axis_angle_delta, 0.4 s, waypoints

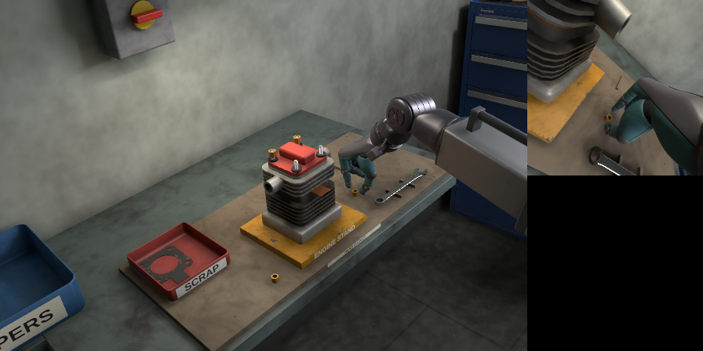R 781 66 37, 3 1 -100, 97 24 3, 7, tips 14 29 122, 15 66 123, 6 36 86, -9 32 78, -18 32 70. Base. Camera 30 644 658, 77 -37 -52, -49 -86 -11

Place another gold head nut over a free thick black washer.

position: 0.0 0.1 -1.0; rotation: -0.12 -0.98 -0.14 0.1; gripper: 0.4; thumb: 0.1 0.3 0.0; index: 0.1 -0.4 -0.1; middle: 0.0 0.0 0.0; ring: 0.0 0.0 -0.1; little: 0.0 0.0 0.0
base: 0.0 0.0 0.0
